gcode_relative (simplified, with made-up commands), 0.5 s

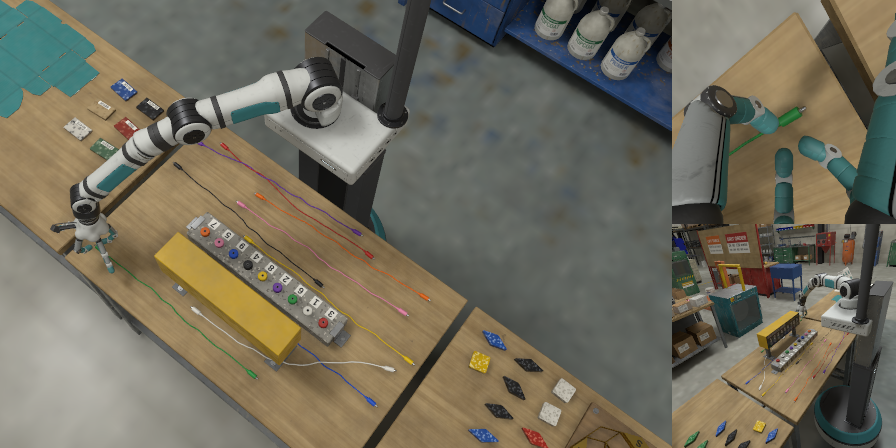R 699 -366 52, 19 0 -98, -98 0 -19, 28, tips 0 -22 132, 113 -37 129, 13 18 133, -13 18 133, -111 -36 131. Base. Camera 937 642 1965, -37 -22 -90, -61 79 6

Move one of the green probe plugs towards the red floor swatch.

G91 G1 X-0.9 Y-0.9 Z-26.9 A-0.2 B-0.4 C0.5 S27.2
